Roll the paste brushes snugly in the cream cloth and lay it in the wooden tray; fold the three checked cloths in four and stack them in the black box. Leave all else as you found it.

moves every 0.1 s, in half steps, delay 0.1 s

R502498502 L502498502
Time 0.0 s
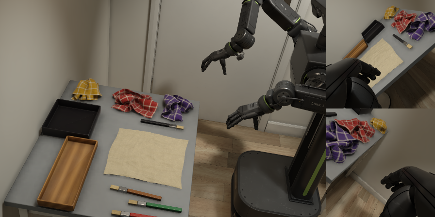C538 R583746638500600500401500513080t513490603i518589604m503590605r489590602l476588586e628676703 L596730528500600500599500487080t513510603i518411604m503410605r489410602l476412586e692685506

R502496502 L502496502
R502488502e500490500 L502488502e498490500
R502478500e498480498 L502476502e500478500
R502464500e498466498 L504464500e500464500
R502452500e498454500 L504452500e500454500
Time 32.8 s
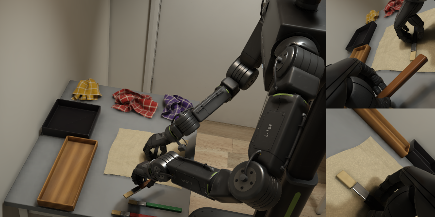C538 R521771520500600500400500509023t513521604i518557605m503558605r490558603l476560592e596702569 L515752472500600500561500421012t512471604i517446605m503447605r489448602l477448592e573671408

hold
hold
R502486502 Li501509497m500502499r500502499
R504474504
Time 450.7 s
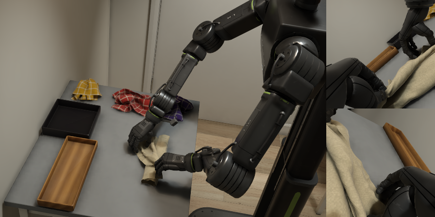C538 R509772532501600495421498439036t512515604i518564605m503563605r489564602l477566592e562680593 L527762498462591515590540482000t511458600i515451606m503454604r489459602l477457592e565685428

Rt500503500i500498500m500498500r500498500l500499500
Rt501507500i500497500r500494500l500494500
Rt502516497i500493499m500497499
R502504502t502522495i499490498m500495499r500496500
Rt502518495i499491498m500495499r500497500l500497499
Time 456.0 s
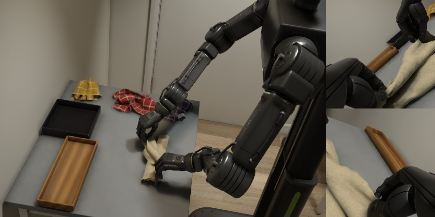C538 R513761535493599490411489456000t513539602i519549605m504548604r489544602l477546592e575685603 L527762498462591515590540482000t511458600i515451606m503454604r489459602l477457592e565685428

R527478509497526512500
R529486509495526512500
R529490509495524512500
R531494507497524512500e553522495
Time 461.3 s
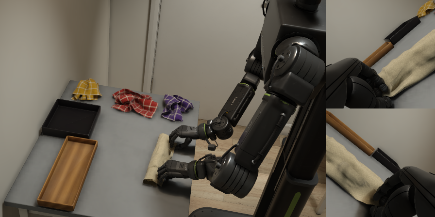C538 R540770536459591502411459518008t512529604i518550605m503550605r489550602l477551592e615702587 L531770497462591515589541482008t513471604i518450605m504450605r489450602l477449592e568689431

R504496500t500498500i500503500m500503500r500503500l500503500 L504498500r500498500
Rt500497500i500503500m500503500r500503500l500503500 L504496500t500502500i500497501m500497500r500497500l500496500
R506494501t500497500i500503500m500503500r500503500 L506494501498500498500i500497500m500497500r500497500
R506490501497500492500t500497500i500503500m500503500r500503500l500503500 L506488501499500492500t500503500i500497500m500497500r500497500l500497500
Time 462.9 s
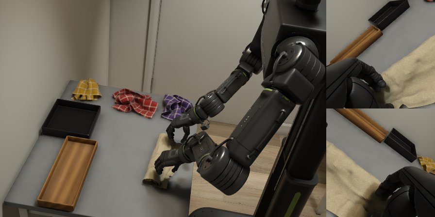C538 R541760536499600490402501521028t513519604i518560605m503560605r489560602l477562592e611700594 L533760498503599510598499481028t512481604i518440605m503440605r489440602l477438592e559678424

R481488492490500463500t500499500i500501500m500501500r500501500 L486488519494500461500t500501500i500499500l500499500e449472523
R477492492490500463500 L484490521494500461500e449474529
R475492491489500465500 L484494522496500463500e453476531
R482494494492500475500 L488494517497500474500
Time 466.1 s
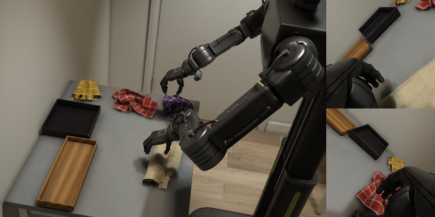C538 R533737579500600500401500513036t512515604i518564605m503564605r489564602l477566592e612679627 L523760519500600501598500479049t512491604i518430605m503430605r489429602l477428592e548681445

hold
Re493500505 Le498504498
Re493506507 L500498498e496510496
R502498498e493512509 Le495514491
Re493520509 Le491518491
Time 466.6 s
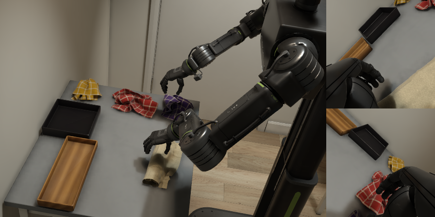C538 R533737579500600500401500513036t512515604i518564605m503564605r489564602l477566592e611679627 L523760519500600502598500479049t512491604i518430605m503430605r489429602l477428592e548682445

Re493524509 Le491522489
Re493528511 L502498498e489526487
Re493532511 Le489530487
Re491536511 Le487532487
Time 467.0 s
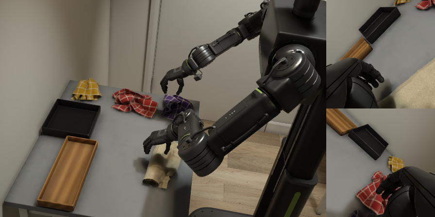C538 R534737579500600500401500513036t512515604i518564605m503564605r489564602l477566592e611682629 L523760519500600501598500479049t512491604i518430605m503430605r489429602l477428592e546685443

R500496498e489538513 Le487534487
Re489540513 Le487536487
Re489540513 Le487536489
Re489540511 Le487536489
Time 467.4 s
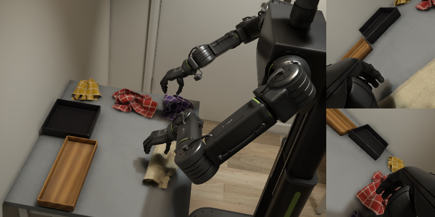C538 R533737579500600500401500513036t512515604i518564605m503564605r489564602l477566592e609688631 L523760519500600502598500479049t512491604i518430605m503430605r489429602l477428592e545690441

Re487540511 Le487536491
Re487542511 Le487536491
R502500500e485542509 Le487536493
Re481536512 Le478528496
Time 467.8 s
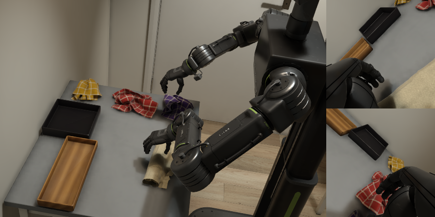C538 R533737579500600500401500513036t512515604i518564605m503564605r489564602l477566592e608694633 L523760519500600502598500479049t512491604i518430605m503430605r489429602l477428592e543696439

Re472518519 Le461504504
Re465498527 L502500500e451482511
Re463484526 Le450470515
R502500500e470480523 Le460472516
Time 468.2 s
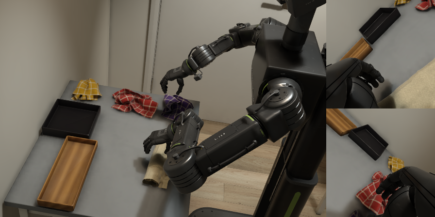C538 R533737579500600500401500513036t512515604i518564605m503564605r489564602l477566592e604698636 L523760519500600502598500479049t512491604i518430605m503430605r489429602l477428592e538698439

Re476484516 L502500498e471478513
Le481486508
R502500498
hold
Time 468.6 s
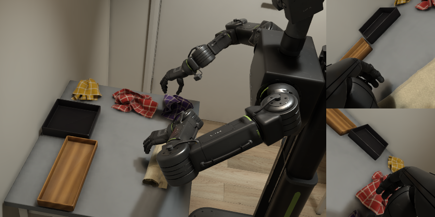C538 R533737579500600500401500513036t512515604i518564605m503564605r489564602l477566592e600695639 L523760519500600502598500479049t512491604i518430605m503430605r489429602l477428592e532694441

hold
hold
L502510498
L502520498
L502526498
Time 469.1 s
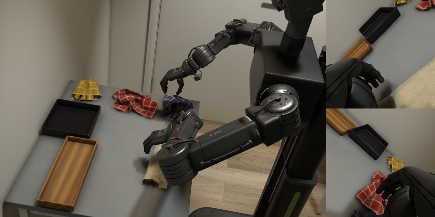C538 R533737579500600500401500513036t512515604i518564605m503564605r489564602l477566592e600695639 L523760519500600501598500479049t512491604i518430605m503430605r489429602l477428592e532694442

L502528498t500501500i500499500m500499500r500499500l500499500
L502524496
L504522496t500502500m500499500r500499500l500499500e502508504
L504518498502498502500m500499500e502506504
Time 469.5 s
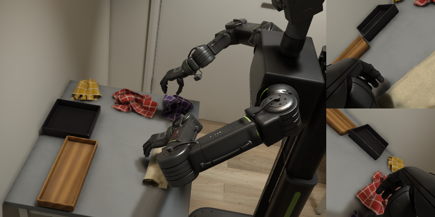C538 R533737579500600500401500513036t512515604i518564605m503564605r489564602l477566592e600695639 L523764519501600501598500479050t512492604i518429605m503429605r489429602l477427592e533696442

L504516498i499499500m500499500r500498500l500499500
L504514498m500499500
L506514499i500499500
L504512498
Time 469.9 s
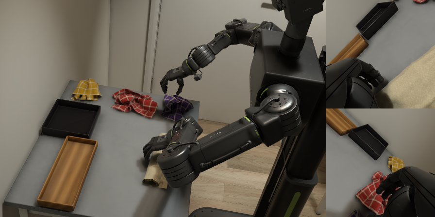C538 R533737579500600500401500513036t512515604i518564605m503564605r489564602l477566592e600695639 L524767519500600502598501480052t512493604i517428605m503428605r489427602l477425592e533698443

L504512498r501501500
L502512498
L502512498
L500512498
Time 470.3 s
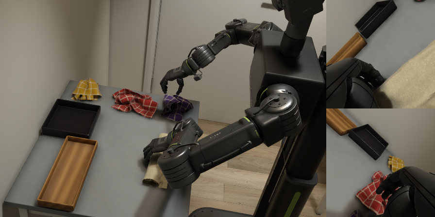C538 R533737579500600500401500513036t512515604i518564605m503564605r489564602l477566592e600695639 L524769519500600502598501480053t512493605i518428605m503428605r490427602l477425592e534699443

L500510500
hold
hold
L502502498
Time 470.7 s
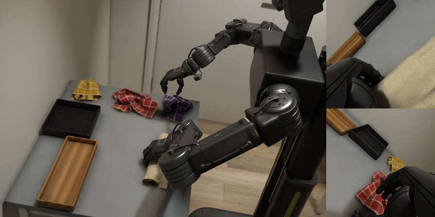C538 R533737579500600500401500513036t512515604i518564605m503564605r489564602l477566592e600695639 L524771519500600502598501480053t512494605i518428605m503428605r490428602l477425592e534700443

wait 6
L500498498
hold
hold
Lt500499500i500501500r500505500l500505500
L502500498t500494500i500504500m500502500r500506500l500506500
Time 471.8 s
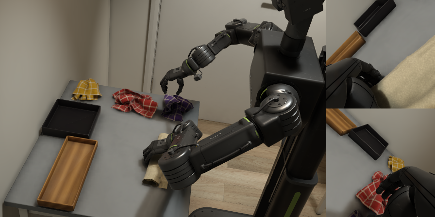C538 R533737579500600500401500513036t512515604i518564605m503564605r489564602l477566592e600695639 L524771519500600502598501480053t512494605i518428605m503428605r490428602l477425592e534700443

Lt500498500i500503500r500501500l499501500
Lt500497500r500503500l499502500
Lt500493500i500504500m500503500r500504500l500504500
Lt500492500
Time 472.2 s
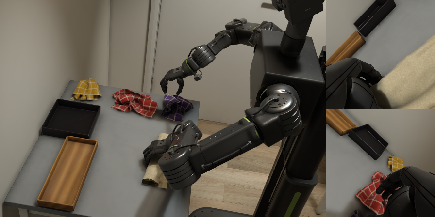C538 R533737579500600500401500513036t512515604i518564605m503564605r489564602l477566592e600695639 L524771519500600502598501480048t512491605i518431605m503429605r490432602l477430592e534700443

Lt500493499i500504500m500503500r500503500l500503500
Lt500493499i500504500m500504500r500504500l500503500
Lt500493499
Lr500505500l500502500
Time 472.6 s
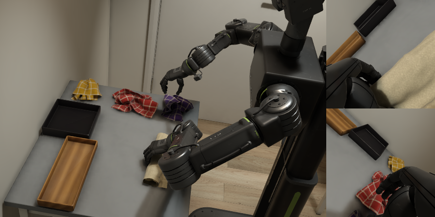C538 R533737579500600500401500513036t512515604i518564605m503564605r489564602l477566592e600695639 L524771519500600502598501480041t513487604i518434605m503432605r490435603l477435592e534700443

Lt500492499i500505499m500502499l500502500
hold
Lm500502500
hold
hold
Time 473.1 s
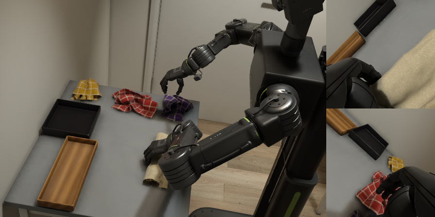C538 R533737579500600500401500513036t512515604i518564605m503564605r489564602l477566592e600695639 L524771519500600502598501480040t513488604i518434605m503435605r490436603l477438592e534700443

Lt500491499
Lr500504499
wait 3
L502496498
L502492498
